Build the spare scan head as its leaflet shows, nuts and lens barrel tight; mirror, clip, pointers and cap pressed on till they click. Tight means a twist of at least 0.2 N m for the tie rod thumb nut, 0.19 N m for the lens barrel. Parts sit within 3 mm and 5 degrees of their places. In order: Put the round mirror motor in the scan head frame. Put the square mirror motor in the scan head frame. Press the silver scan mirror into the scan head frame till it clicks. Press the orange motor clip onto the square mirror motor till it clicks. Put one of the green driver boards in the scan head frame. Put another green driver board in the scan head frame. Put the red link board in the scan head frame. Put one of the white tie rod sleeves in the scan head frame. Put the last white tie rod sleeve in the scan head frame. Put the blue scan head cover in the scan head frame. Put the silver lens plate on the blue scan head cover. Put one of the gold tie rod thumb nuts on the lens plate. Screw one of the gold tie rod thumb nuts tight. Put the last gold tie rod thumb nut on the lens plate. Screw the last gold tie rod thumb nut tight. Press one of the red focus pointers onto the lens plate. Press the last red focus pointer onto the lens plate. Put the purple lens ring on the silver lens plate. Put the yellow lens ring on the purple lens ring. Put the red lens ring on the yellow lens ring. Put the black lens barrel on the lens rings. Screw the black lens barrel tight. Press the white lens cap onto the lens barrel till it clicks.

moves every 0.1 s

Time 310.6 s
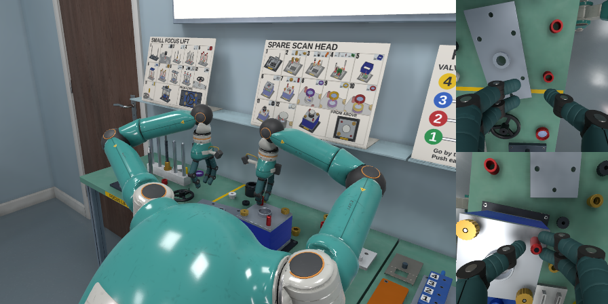C520 R525628494491599509543496590015t500484645i512516647m488516646e583590439 L477624518500600500434500425028t500523645i512478646m488478647e407589517

R501484500
R502481497500501500500
R506483492500504500500
R514489482500510500500
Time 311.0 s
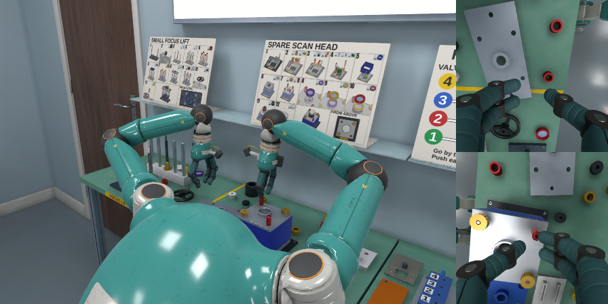C520 R527621491492599509547496588015t500484645i512516647m488516646e583586438 L477624518500600500434500425028t500523645i512478646m488478647e407589517

R522495472500516500500
R529497462499522501500
R534498456499525501500e536495460
R535497454499526501500e534493455
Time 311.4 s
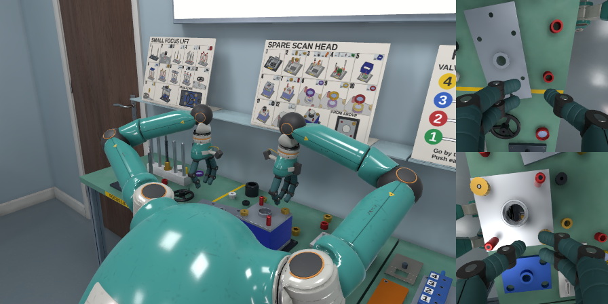C520 R540620474495599511573496568015t500484645i512516647m488516646e596585425 L477624518500600500434500425028t500523645i512478646m488478647e407589517

R535497454499526501500e532496452
R536497454498526502500e528497449
R536498454498526502500e525498445
R535497455499525501500e521500444
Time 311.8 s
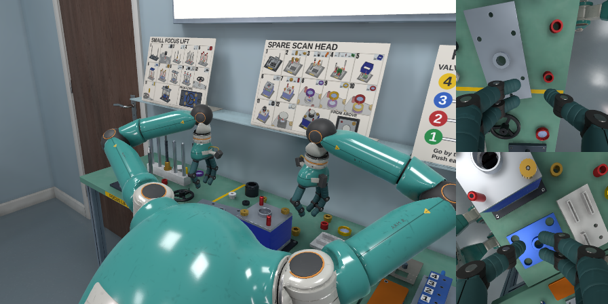C520 R555618454497599512594499535015t500484645i512516647m488516646e608583402 L477624518500600500434500425028t500523645i512478646m488478647e406589517

R533497457499524501500e515500445
R527498464499520501500e509499452
R520499474499515501500
R511499486499508500500
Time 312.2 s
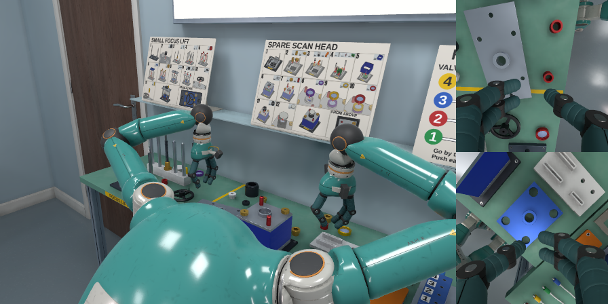C520 R566618440499599512600500509015t500484645i512516647m488516646e613583381 L477624518500600500434500425028t500523645i512478646m488478647e406589517

hold
hold
hold
hold
B500503500
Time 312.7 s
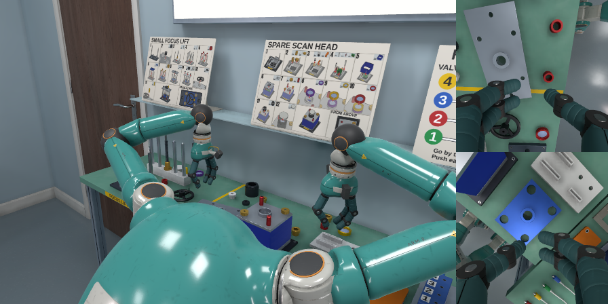C520 R566617440499599512600500509015t500484645i512516647m488516646e613583380 L477624518500600500434500425028t500523645i512478646m488478647e406589517

B500507500
B500512500
B501517500
B501522500
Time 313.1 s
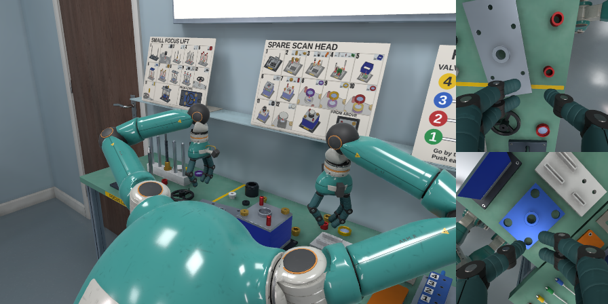C520 R562617443499599512600500509015t500484645i512516647m488516646e610583383 L474624521500600500434500425028t500523645i512478646m488478647e403589520

B501526500
B500529500
B500532500
B501534501
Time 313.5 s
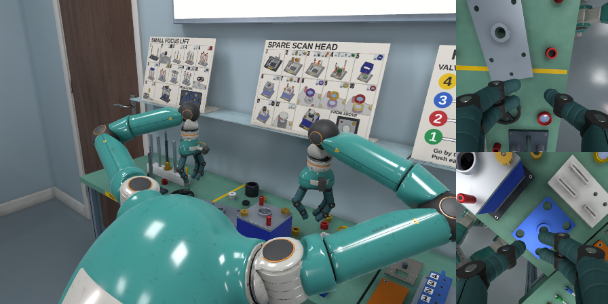C520 R553618451499599512600500509015t500484645i512516647m488516646e600583391 L464624529500600500434500425028t500523645i512478646m488478647e394589528

B501536501
B501537500
B501538500
B501537500
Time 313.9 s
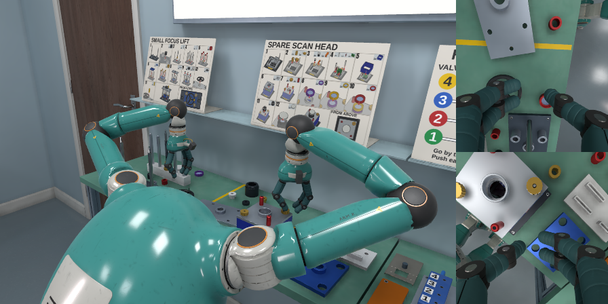C520 R541617462499599512600500509015t500484645i512516647m488516646e589583402 L452624540500600500434500425028t500523645i512478646m488478647e382589539

B501536500
B501533500
B501531500
B500528500
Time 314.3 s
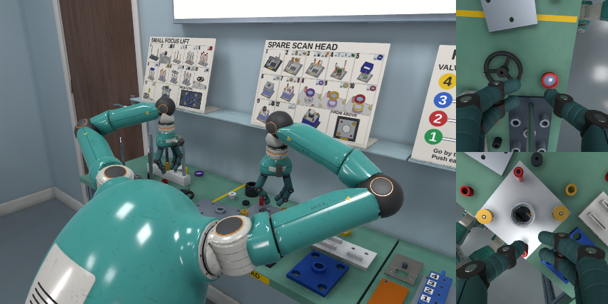C520 R530617472499599512600500509015t500484645i512516647m488516646e578583412 L441624550500600500434500425028t500523645i512478646m488478647e371589549

B500525500
B500520501
B501515501
B501511500
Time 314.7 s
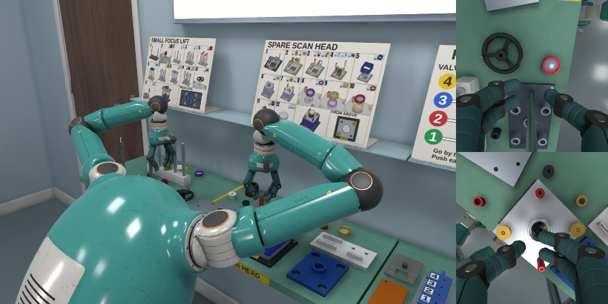C520 R523617478499599512600500509015t500484645i512516647m488516646e571583418 L434624556500600500434500424028t500523645i512478646m488478647e364589555

hold
hold
hold
hold
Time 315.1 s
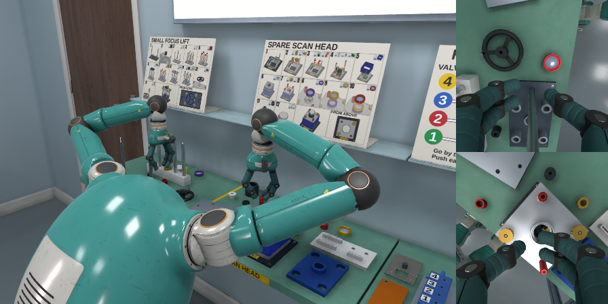C520 R523617479499599512600500509015t500484645i512516647m488516646e570583419 L434624557500600500434500425028t500523645i512478646m488478647e363589556

hold
hold
hold
hold
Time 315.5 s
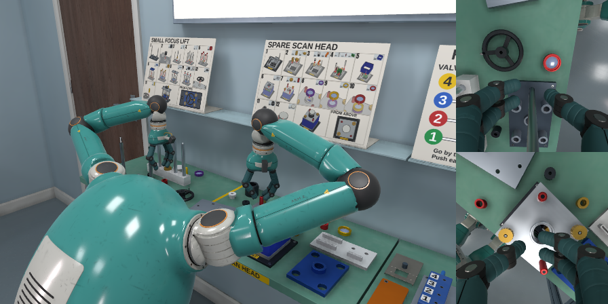C520 R523617479499599512600500509015t500484645i512516647m488516646e570583419 L434624557500600500434500425028t500523645i512478646m488478647e363589556

R510502491499500500500 L508505508501498498500t500508500i500491500m500491500
R522503480 L516512517503495496500t500515500i500485500m500485500
R534505470498500500500 L525518525505493495500t500513500
R540506464497500500500 L531521530506491494500
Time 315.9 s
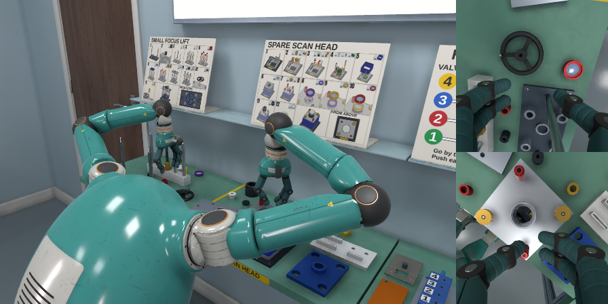C520 R533619469499600509600500509015t500484645i512516647m488516646e571586407 L442630565505600505441507420054t500536645i512465647m488465647e366590558

R544506461497501499500 L534523534507490494500
R546506459497501499500 L535524536508490493500
R546507459496500499500 L535525537509490493500
R546507459496500499500 L534525538509489494500e524507512
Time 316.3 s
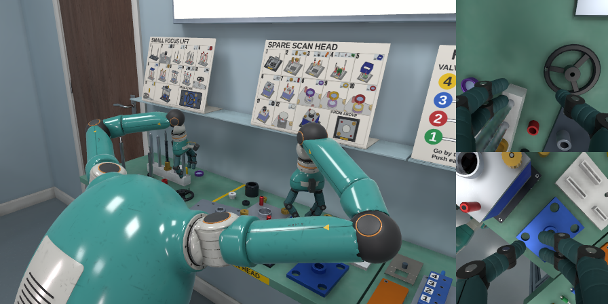C520 R552622452500600505600500508015t500484645i512516647m488516646e564589382 L457640581513598517455521413057t500538645i512464646m488463647e375594564

R545506460496500499500 L531524539509489496500
R543506461497501499500e478500466 L526521540509489499500
R535505468497500500500 L518517536507490501500
R527504476498500500500 L511511529505493502500
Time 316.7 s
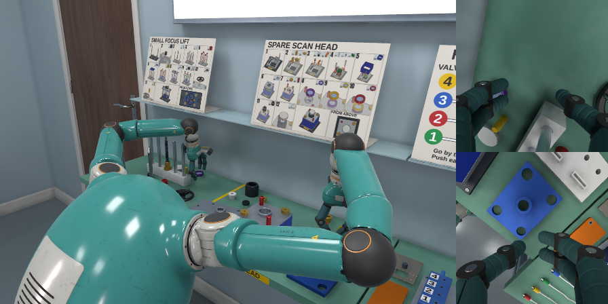C520 R569624436499600501600501508015t500484645i512516647m488516646e555589367 L467648597510595529468531410058t500538645i512464646m488463647e387597568

R514503487 L504506517502496502500
R504501496
hold
R500500500
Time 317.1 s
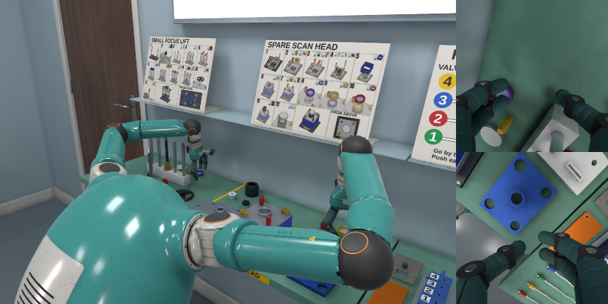C520 R571625434499600500600501508015t500484645i512516647m488516646e553588365 L467649599508595530470531410058t500538645i512464646m488463647e390598569

L500501502501499500500
L501503514501497501500
L500507527501494503500
L493509534498494502500
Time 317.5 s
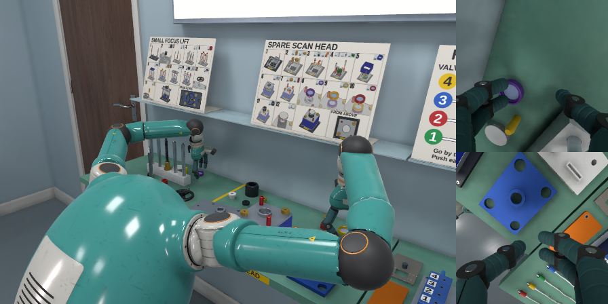C520 R571625434500600500600500508015t500484645i512516647m488516646e553588365 L467651607504595531474531408058t500538645i512464646m488463647e393599570

L485510534495496499500
L480508528493497499500
L480506520492498501500
L482505515490498506500
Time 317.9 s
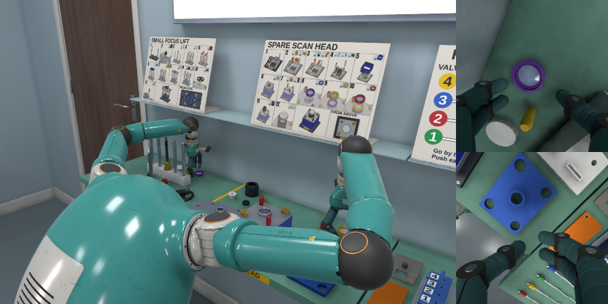C520 R571625434500600500600500508015t500484645i512516647m488516646e553588365 L459655618502598520478520404058t500538645i512464646m488463647e393601570

L484504511489497511500
L488503507489496513500
L491501504491496513500
L495500501495498508500
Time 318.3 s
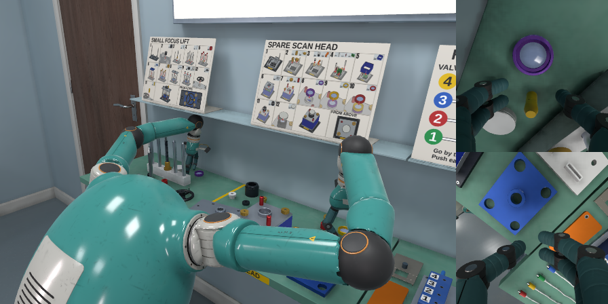C520 R571625434500600500600500508015t500484645i512516647m488516646e553588365 L454656620484599504481501402058t500538645i512464646m488463647e404603571

L499500500499499503500
hold
hold
L508502499499500494500
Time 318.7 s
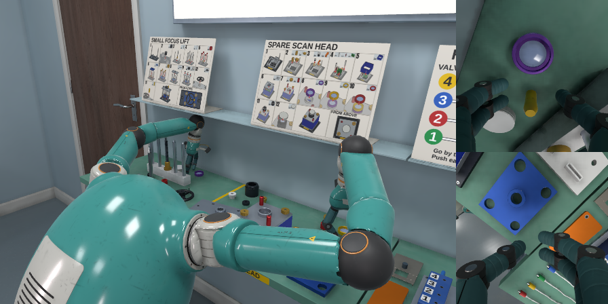C520 R571625434500600500600500508015t500484645i512516647m488516646e553588365 L454656620484599504482501402058t500538645i512464646m488463647e406603571

L516503498498500488500
L519504497497500486500
L518504497497501486500
L515504498498501488500
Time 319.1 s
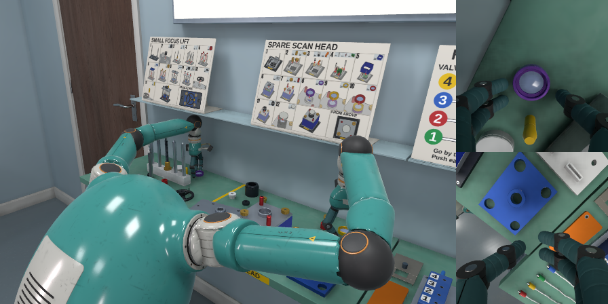C520 R571625434500600500600500508015t500484645i512516647m488516646e553588365 L461658619501600500481500402058t500538645i512464646m488463647e404605572

L511502498498500491500
L507501498499500495500
hold
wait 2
Lt500495500i500505500m500505500
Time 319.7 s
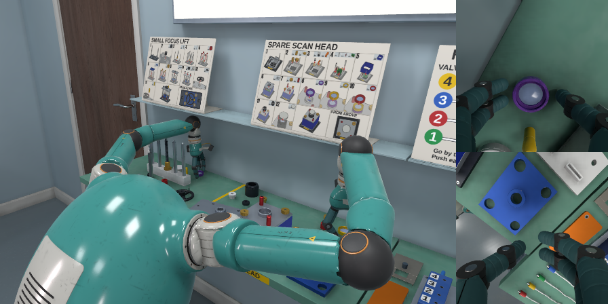C520 R571625434500600500600500508015t500484645i512516647m488516646e553588365 L465658618510600499481500402057t500538645i512464646m488463647e402606572

hold
Lt500495500i500505500m500505500
Lt500495500i500505500m500505500
Lt500495500i500505500m500505500
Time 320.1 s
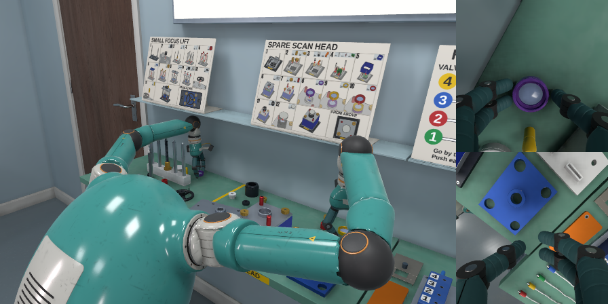C520 R571625434500600500600500508015t500484645i512516647m488516646e553588365 L465658618510600499481500402045t500531645i512470647m488469647e402606572

Lt500495500i500505500m500505500
Lt500495500i500505500m500505500
Lt500495500i500505500m500505500
Lt500499500i500501500m500501500
Lt500495499i500504499m500504499
Lt500490497i500508498m500508498
Lt500486495i500511497m500510497
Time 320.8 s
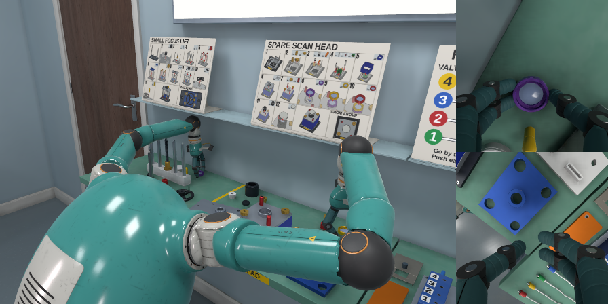C520 R571625434500600500600500508015t500484645i512516647m488516646e553588365 L465658618510600499481500402038t500528646i512473647m488473647e402606572

hold
Lt500486496i500511497m500511497
hold
hold
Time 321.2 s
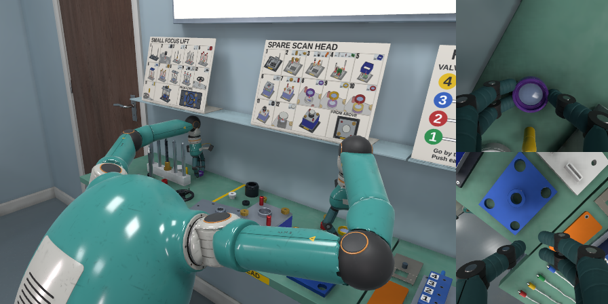C520 R571625434500600500600500508015t500484645i512516647m488516646e553588365 L465658618510600499481500402036t500526645i512474646m488473647e402606572

L504497493503503499500
L509494485506506498500
L515494472511510497500e478491497
L519494460513513495500e474490495
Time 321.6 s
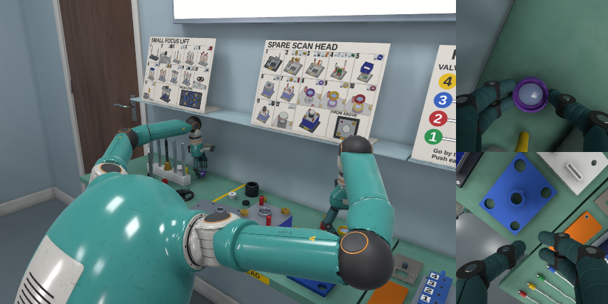C520 R571625434499600500600500508015t500484645i512516647m488516646e553588365 L468656612512599507473510404036t500526645i512474646m488473646e397604571

L516487452510512492500
L511479450504508490500
L509472449501506489500
L511470446499507491500
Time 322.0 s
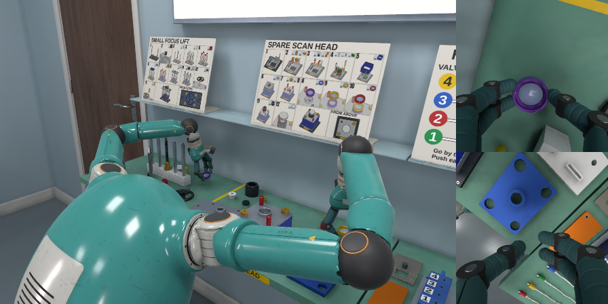C520 R571625434499600500600500508015t500484645i512516647m488516646e553588365 L474650594525596515463523410036t500526645i512474646m488473646e386600568

L516472444499509495500
L520475445499512500500
L524477445499514503500e530491505
L526478445500515505500e539489505
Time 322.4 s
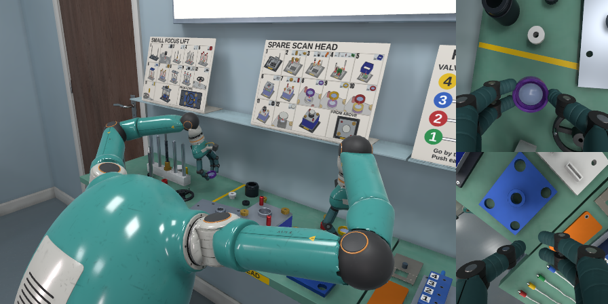C520 R571625434500600500600500508015t500484645i512516647m488516646e553588365 L482637567532594509449525418036t500526645i512474646m488473646e392596569

L526479445501516506500e546488503
L527479445501516506500e551488500
L526480445501515506500e554485495
L526479445502515506500e556483490
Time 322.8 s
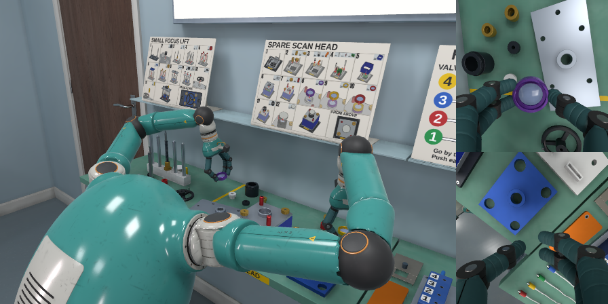C520 R571625434500600500600500508015t500484645i512516647m488516646e553588365 L493628543525597504430521432036t500526645i512474646m488473646e413590569

L526479445503515505500e556482485
L527480445502515505500e556481479
L527480444502516505500e555480473
L526480445503516505500
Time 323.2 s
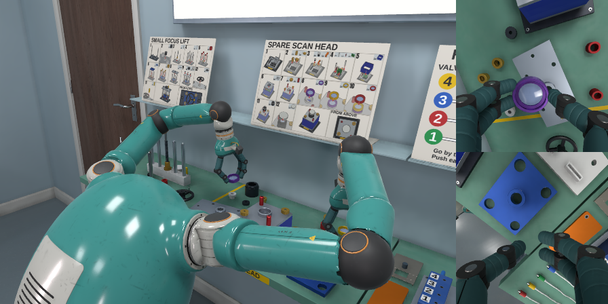C520 R571625434500600500600500508015t500484645i512516647m488516646e553588365 L504619519518598503414517451036t500526645i512474646m488473646e437582559

L526480445504515504500
L527482445503514504500
L529491446499510504500
L531502449495506505500
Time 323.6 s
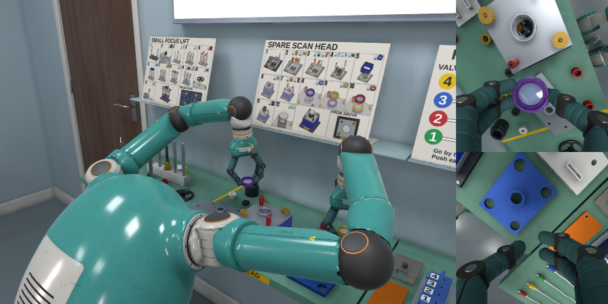C520 R571625434500600500600500508015t500484645i512516647m488516646e553588365 L516612495511599503405512470036t500526645i512474646m488473646e458576542

L529513458491501504500e532507469
L524520468490497503500
L515524482492497502500
L508523492495498501500
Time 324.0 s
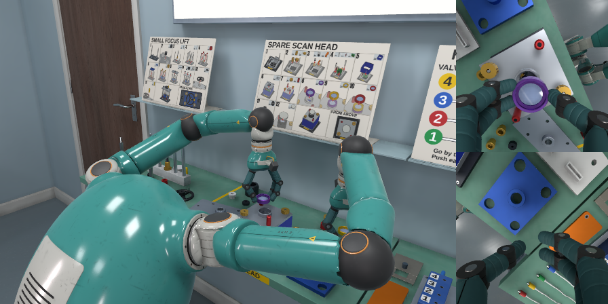C520 R571625434500600500600500508015t500484645i512516647m488516646e553588365 L526620480505600491405502468036t500526645i512474646m488473646e468581532

L503515497
hold
L500500500500500499500
hold
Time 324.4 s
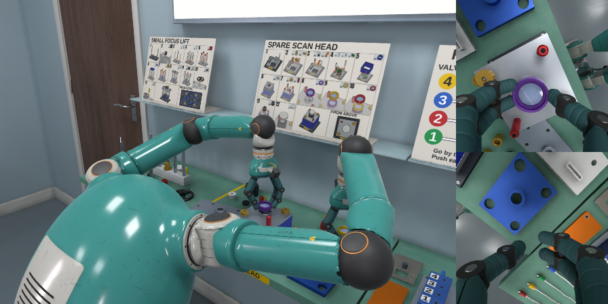C520 R571625434500600500600500508015t500484645i512516647m488516646e553588365 L527624479505599490406502467036t500526645i512474646m488473646e469583533

L500500501
L500501502
L501503503
L501504504
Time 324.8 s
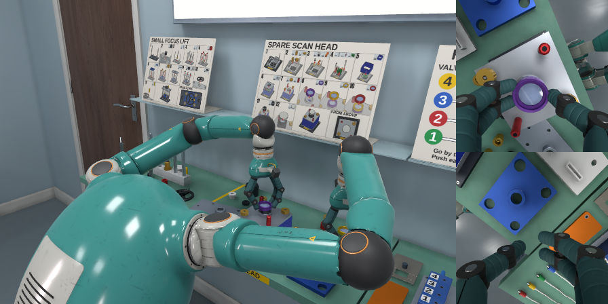C520 R571625434500600500600500508015t500484645i512516647m488516646e553588365 L527624480506599490406502467036t500526645i512474646m488473646e469584533

L501504503
L501505502
L501505501
L500505501
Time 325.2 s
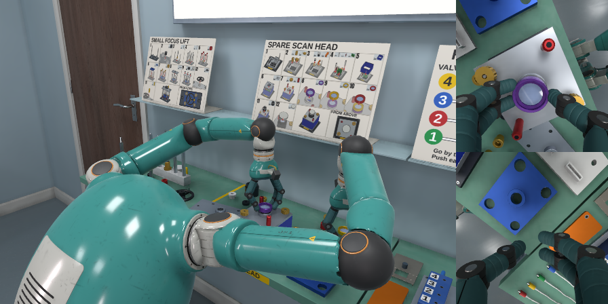C520 R571625434500600500600500508015t500484645i512516647m488516646e553588365 L527626481506599490406502467036t500526645i512474646m488473646e469585534

L500505500
hold
L500502500
hold
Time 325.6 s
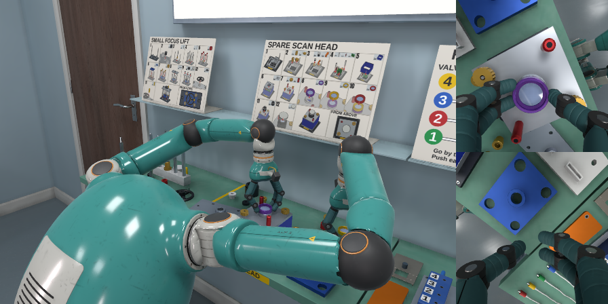C520 R571625434500600500600500508015t500484645i512516647m488516646e553588365 L527627481506599490406502467036t500527645i512474646m488474646e469586534

hold
R506505511506500500500t500491500i500508500m500508500 Lt500493499i500506499m500505499
R512511524513500501500t500483500i500517500m500517500 Lt500501500i500500501m500501500
R517517536518500501500t500480500i500520500m500520500 Lt500501500i500498500m500499500
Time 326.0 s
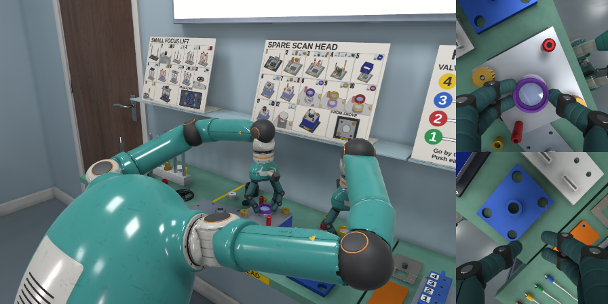C520 R574627439499600509600500508029t500476646i512522647m488522646e553589365 L527627481506599490406502467037t500528646i512473647m488473646e469586534

R521521544521500501500 L500499501t500502500i500497500m500497500
R524523549517500501500 L499488501t500503500i500496500m500496500
R524523551512500501500 L497477503500498500500t500503500m500496500
R524524553508500500500 L485476512500492500500t500503500
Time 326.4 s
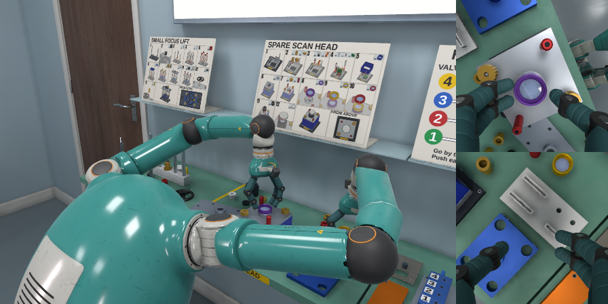C520 R583636460497595532600501508057t500462645i512536647m488536646e559590371 L527623482506599490406502466044t500531646i512469647m488469646e468583534

R524524553506500500500 L471481522501485501500t500502500
R523523553506500500500 L461483530501480501500i500499500e466485529
R522522550508500500500e518511536 L456484533501477502500t500501500e460485530
R518519541508500499500e512508528 L454486535502476502500e456488530
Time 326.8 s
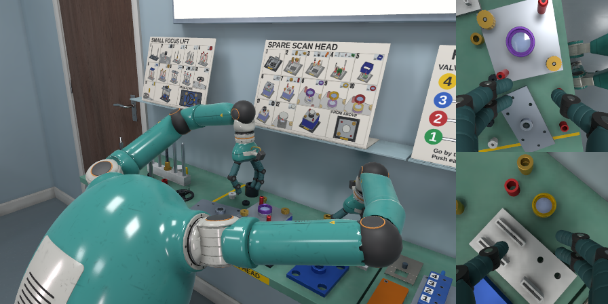C520 R593646482496591541600501508057t500462645i512537647m488537646e569595388 L511615494507599493419502442047t500533646i512468647m488468646e455577546

R514514531507501499500 L453489535502476502500e455491527
R508508517 L453493535501475503500e453494525
R503503506 L453497536500475503500e450497523
L453502536501475503500e448501521
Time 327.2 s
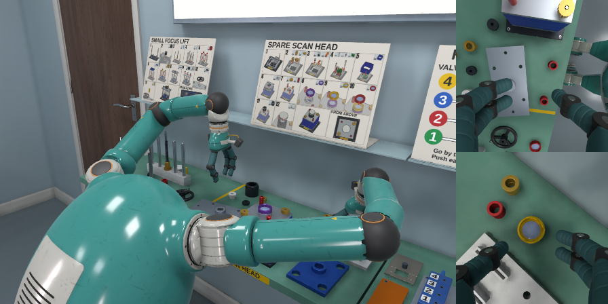C520 R597650490497588547600500507057t500462645i512537647m488537646e571597394 L491612509507600497445501416048t500533645i512468647m488468646e434575557

L453506536501475503500e446503517
L454511535500476503500e445507514
L455515534500477503500e445510511
L457519533500477503500e446514508
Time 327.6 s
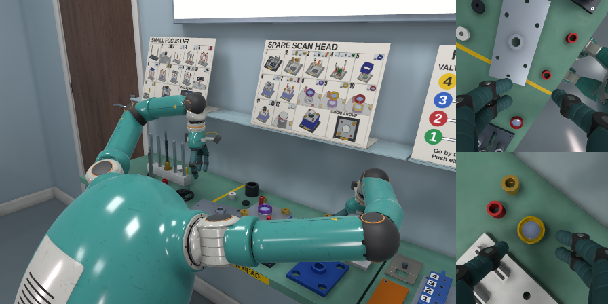C520 R597650490497588547600500507057t500462645i512537647m488537646e571597394 L471617525504600500479500402048t500533645i512468647m488468646e410578564

L460520531500479503500e448513503
L467517526500483503500
L476512519500487502500
L487507510500493501500
